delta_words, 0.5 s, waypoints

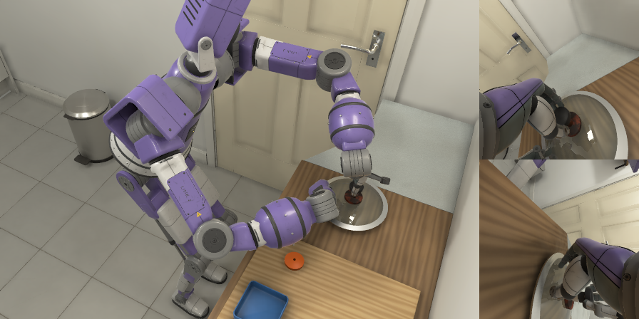R 270 1067 835, 57 80 21, -35 0 94, 26, tips 12 18 124, 14 76 125, 6 43 73, -10 40 65. L 346 1013 862, 1 100 0, -37 0 -93, 36, tips 14 -19 125, 24 -70 126, 6 -70 125, -10 -43 56. Base. Camera 1098, 0 72 69, 100 0 0

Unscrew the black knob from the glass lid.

R right 2 down 11 tipnear 1 close 2t503500500i501500501m500500500r500500499 L right 1 down 2 near 1 cw 25 tipleft 1 open 13t500506500i500492500m501491500r500502504 B500500500
